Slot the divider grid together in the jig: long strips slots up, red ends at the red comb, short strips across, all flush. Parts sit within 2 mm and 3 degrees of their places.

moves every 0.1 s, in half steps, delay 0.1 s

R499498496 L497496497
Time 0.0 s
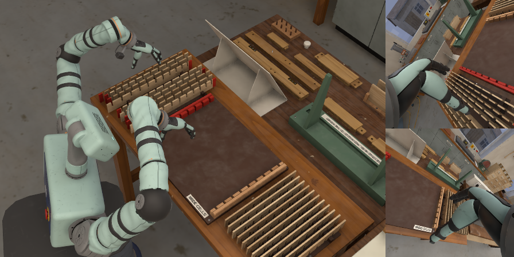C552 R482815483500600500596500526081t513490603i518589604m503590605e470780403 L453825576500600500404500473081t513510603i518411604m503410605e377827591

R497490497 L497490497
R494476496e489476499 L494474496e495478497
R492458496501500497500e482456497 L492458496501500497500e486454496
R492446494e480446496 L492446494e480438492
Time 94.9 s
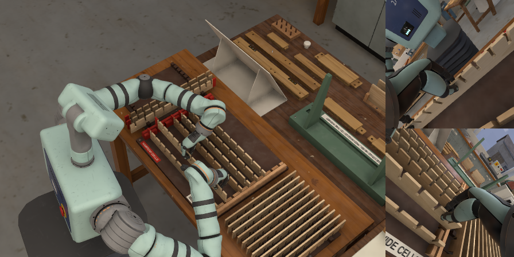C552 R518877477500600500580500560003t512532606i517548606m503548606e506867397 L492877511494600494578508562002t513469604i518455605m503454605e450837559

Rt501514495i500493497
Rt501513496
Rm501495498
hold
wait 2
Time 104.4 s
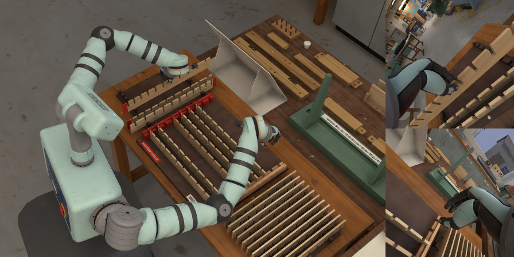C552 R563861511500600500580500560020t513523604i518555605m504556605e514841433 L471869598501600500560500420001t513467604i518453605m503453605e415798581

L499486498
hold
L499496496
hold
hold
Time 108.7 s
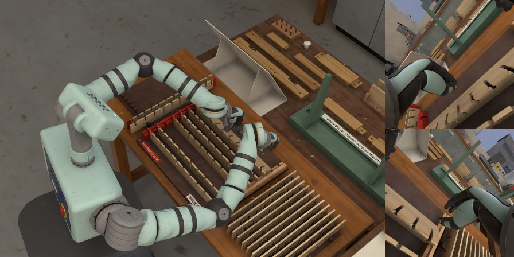C552 R563869511499600500580500560020t513523604i518555605m503556605e513845432 L537876545503600503420504440000t512464603i518455605m504454605e452810559

R497496499
hold
L491494505502500499500t501500500i500500499m500499500
L478490516506498498500t500506501i500495500m500495500
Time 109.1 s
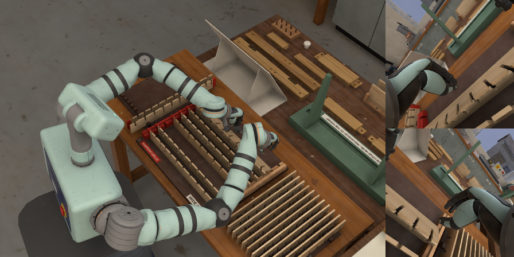C552 R563869511499600500580500560020t513523604i518555605m503556605e513845432 L537876545503600503420504440000t512464603i518455605m504454605e452810559

L459486530510498499500t500512501i500490500m500490500
L439482543516498499500t500513501i500489501m500490501
L425484552518496498500
L418488557520496498500t500505500m500497500
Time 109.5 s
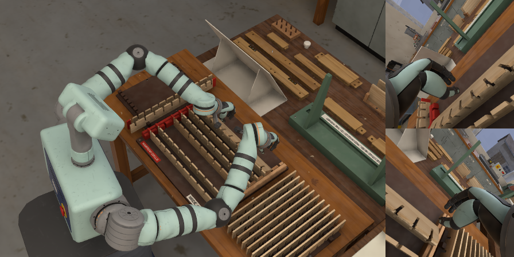C552 R563869511499600500580501560020t513523604i518555605m503556605e513845432 L527874553505599513421512440018t513475605i518445605m503445605e446805565

L416494557521496499500
L417500555519496500500
L428504551516496499500
L444508546513496500500
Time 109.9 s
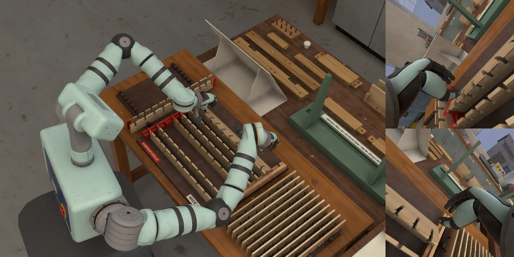C552 R563869511499600500580501560020t513523604i518555605m503556605e513845432 L511873564506597525423521440022t513478604i518443606m503443605e433800573

L460510538e477492508
L477508526e492490501
L489504512e497490499
hold
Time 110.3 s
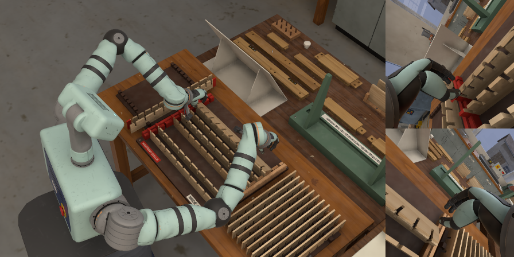C552 R563869511499600500580501560020t513523604i518555605m503556605e513846432 L502876573506595531424524440023t513478604i518443606m503443605e427798576

hold
hold
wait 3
L501498497502500499500
hold
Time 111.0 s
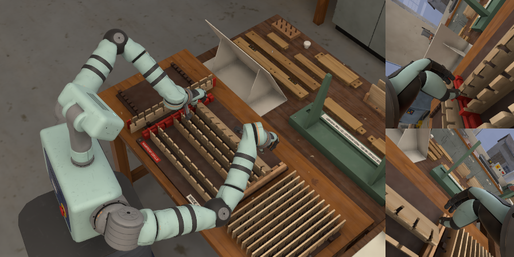C552 R563869511499600500580501560020t513523604i518555605m503556605e513845432 L502876574506595531424524440023t513478604i518443606m503443605e427797576

hold
hold
L498506501e511502494
L499518503e518500490
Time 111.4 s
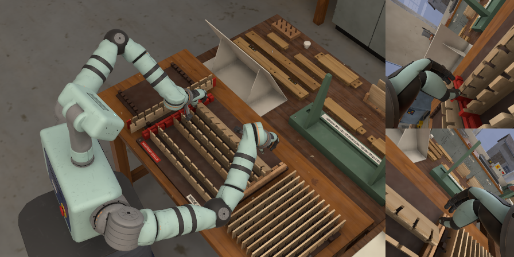C552 R563869511499600500580500560020t513523604i518555605m503556605e513845432 L502876574506595531424525440023t513478604i518443606m503443605e428797576

L499520504500502500500e518500490
L499518504e516500491
L499516504e518502490
L499512504e515506493
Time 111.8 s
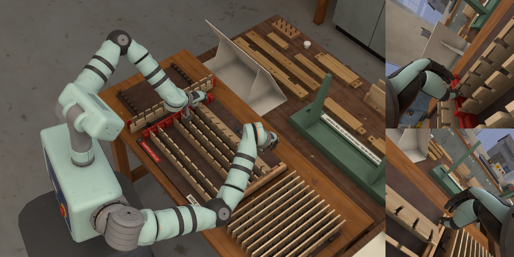C552 R563869511499600500580500560020t513523604i518555605m503556605e513846432 L502880575506595531423524440023t513478604i518443606m503443605e431796574

L501504502e509500495
Le509502495
hold
Lt500497500i500504500m500502500
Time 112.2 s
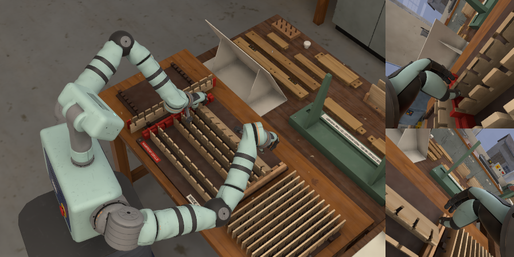C552 R563869511499600500580500560020t513523604i518555605m503556605e513845432 L503883576506595531423524441023t513478604i518443606m503443605e432796573

Lt500495500i500506500m500505500
Lt500495500i500507500
Lt500495500i500507499m500505500
Lt500496500i500507499m500505500
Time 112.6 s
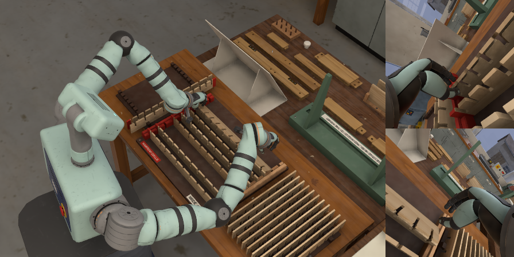C552 R563869511499600500580501560020t513523604i518555605m503556605e513845432 L503883576506595531423524441014t513474605i518448606m503447605e432796573

Lt500501500i500502500m500505500
Lt500501500m500505500
Lm500505500
Lt500497499i500503499m500501500
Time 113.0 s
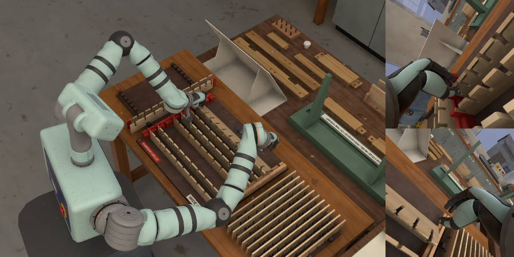C552 R563869511499600500580500560020t513523604i518555605m503556605e513845432 L503883576506595531423525441010t513474605i518451606m503452605e432796573

Lt500493498i500506498m500501499
Lt501490498i500507498m500502499
L500494500t501490498m500503499
L503492501t501490497i499507497m500503498
R494498496503500495500 L505490503t501490497i499508497m500504498
